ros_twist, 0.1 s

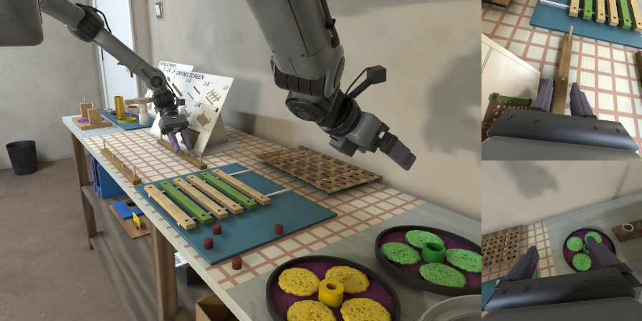R 599 -396 209, 82 -6 -57, -8 -100 0, 94. L 490 348 37, 5 -70 -71, -100 -7 0, 35. Base. Camera 50 -813 418, 48 81 -33, 86 -50 0

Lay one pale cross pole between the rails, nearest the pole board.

right_twist: {linear: {x: 0.000, y: 0.000, z: 0.000}, angular: {x: 0.00, y: 0.00, z: 0.00}}
right_gripper: {position: 0.094}
left_twist: {linear: {x: 0.001, y: -0.185, z: 0.054}, angular: {x: 0.00, y: 0.00, z: 0.00}}
left_gripper: {position: 0.035}
cmd_vel: {linear: {x: 0.000, y: 0.000}, angular: {z: 0.00}}
